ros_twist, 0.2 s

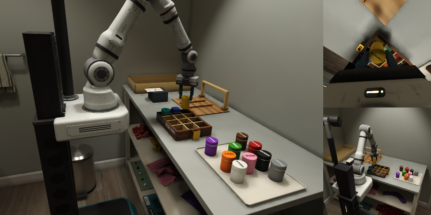R 515 38 133, 0 0 -100, 72 -69 0, 48. Base. Camera -27 -955 497, 35 87 -36, 93 -36 4

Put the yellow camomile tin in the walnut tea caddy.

twist: {linear: {x: -0.002, y: 0.000, z: -0.068}, angular: {x: 0.00, y: 0.00, z: 0.00}}
gripper: {position: 0.044}
cmd_vel: {linear: {x: 0.000, y: 0.000}, angular: {z: 0.00}}
